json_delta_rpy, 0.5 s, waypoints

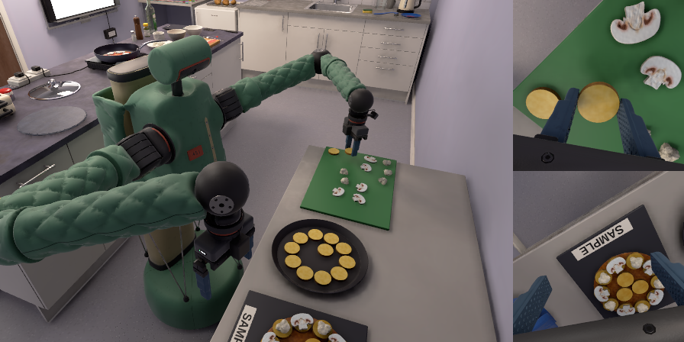R 642 -490 224, 0 0 -100, 8 100 0, 110. L 618 351 59, 0 0 -100, 73 -68 0, 43. Camera 921 -824 775, -44 69 -58, 84 54 1

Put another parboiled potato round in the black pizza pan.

{"right": {"position": {"x": 0.7, "y": -1.1, "z": -1.1}, "rotation": {"roll": 0.1, "pitch": 0.0, "yaw": 0.1}}, "left": {"position": {"x": 26.7, "y": -193.2, "z": 9.6}, "rotation": {"roll": 0.3, "pitch": 0.1, "yaw": -11.5}, "grip": 0.37}}
